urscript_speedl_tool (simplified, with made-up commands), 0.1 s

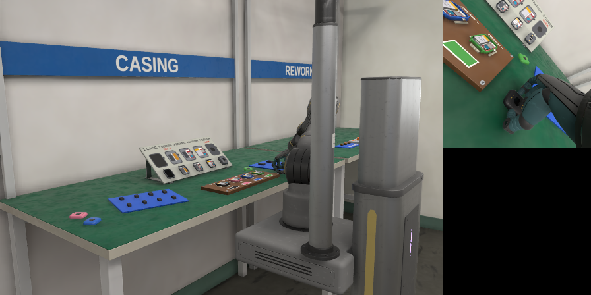R 251 365 1587, 0 100 0, -72 0 69, 22, tips 13 15 91, 14 62 91, 5 37 58. Base. Camera 364, 0 15 99, 100 2 0

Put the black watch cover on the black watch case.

speedl(in_tool([-0.001, -0.002, -0.018, 0.00, 0.00, 0.00]), a=5)
rq_move(193)
set_thumb([0.000, 0.000, 0.000])
set_index([0.000, 0.000, 0.000])
set_middle([0.000, 0.000, 0.000])
set_base([0.000, 0.000, 0.00])
